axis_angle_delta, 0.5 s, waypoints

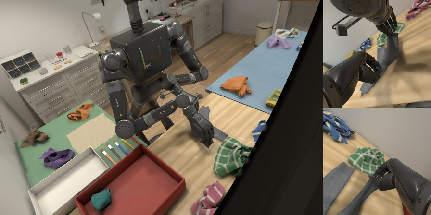R 471 -68 878, 19 -2 -98, 98 -5 19, 0, tips 16 43 122, 21 57 125, 4 55 124, -13 53 122, -28 56 109. L 298 17 878, 18 3 -98, -97 -17 -19, 0, tips 16 -43 121, 21 -58 124, 4 -58 124, -13 -54 122, -28 -56 109. Base. Camera 843 -561 1619, -63 44 -64, 68 72 -17

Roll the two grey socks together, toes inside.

right position: -0.1 8.8 0.2; rotation: -0.82 -0.17 0.55 0.1; thumb: 0.0 0.5 -0.2; index: 0.0 -0.6 -0.2; middle: 0.0 0.0 -0.1; ring: 0.0 0.0 0.0; little: 0.0 0.1 0.0
left position: -0.2 9.2 0.0; rotation: 0.60 -0.64 0.47 0.2; gripper: 0.0; thumb: 0.0 -0.5 -0.2; index: -0.1 0.5 -0.2; middle: 0.0 0.1 0.0; ring: 0.0 0.0 0.0; little: 0.0 0.0 0.0
base: 0.0 0.0 0.0
